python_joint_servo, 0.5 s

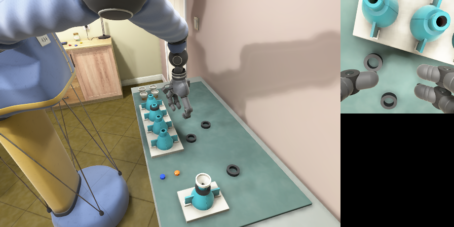R joints 106 39 -122 115 -66 3 54, 683 -213 142, 0 0 -100, -32 95 0, 51, tips 0 -37 161, 15 36 162, -15 36 162. Torso joints 761. Base. Camera 551 -954 668, 9 81 -58, 99 -16 -6
arm.servo_j([1.857, 0.681, -2.121, 1.999, -1.150, 0.051, 0.940])
arm.gripper.move(0.051)
arm.move_thumb(0.000, -0.037, 0.161)
arm.move_index(0.015, 0.036, 0.162)
arm.move_middle(-0.015, 0.036, 0.162)
torso.move(0.761)
base.move(0.000, 0.000, 0.000)

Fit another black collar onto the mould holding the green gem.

arm.servo_j([1.785, 0.704, -2.188, 1.862, -1.068, 0.014, 0.716])
arm.move_thumb(0.000, -0.038, 0.160)
torso.move(0.759)
